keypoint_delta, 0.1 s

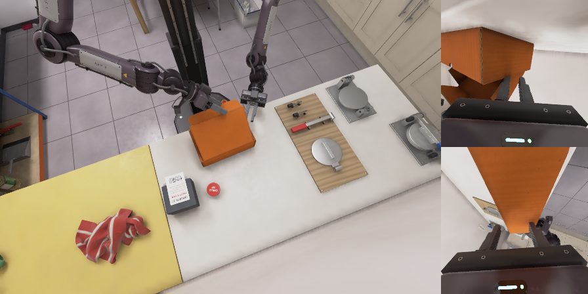R -32 661 414, 75 66 -8, -32 46 83, 59. L 87 761 419, -24 11 -96, 97 0 -24, 17. Base. Camera 847, -5 93 35, 100 5 0

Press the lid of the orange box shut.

R500503498499502504502498496 L499504502504505499496505502 B500500500
